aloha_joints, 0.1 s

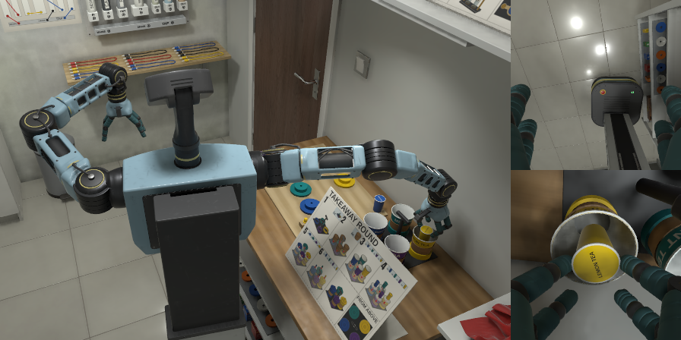R joints 54 114 -114 58 -33 44 79, 61 -796 120, 12 -17 -98, 93 36 5, 38, tips 19 -26 131, 19 28 131, -19 26 131, -19 -26 131. L joints 105 38 -93 84 -79 97 -43, 524 181 330, 0 0 -100, 0 -100 0, 112, tips 19 66 131, 19 -66 131, -19 -66 131, -19 66 131. Torso joints 761. Base. Camera -886 54 1207, 77 -19 -61, -23 -97 2
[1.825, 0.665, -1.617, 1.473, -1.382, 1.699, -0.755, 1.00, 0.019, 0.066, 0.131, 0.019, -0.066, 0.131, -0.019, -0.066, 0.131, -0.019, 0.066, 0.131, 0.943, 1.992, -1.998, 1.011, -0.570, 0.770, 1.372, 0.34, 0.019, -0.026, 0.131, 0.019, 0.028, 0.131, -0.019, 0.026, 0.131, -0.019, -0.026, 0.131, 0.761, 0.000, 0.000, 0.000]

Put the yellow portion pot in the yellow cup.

[1.825, 0.665, -1.617, 1.473, -1.382, 1.699, -0.754, 1.00, 0.019, 0.066, 0.131, 0.019, -0.066, 0.131, -0.019, -0.066, 0.131, -0.019, 0.066, 0.131, 0.955, 1.977, -2.023, 1.001, -0.558, 0.757, 1.367, 0.21, 0.019, -0.025, 0.131, 0.019, 0.025, 0.131, -0.019, 0.025, 0.131, -0.019, -0.026, 0.131, 0.761, 0.000, 0.000, 0.000]
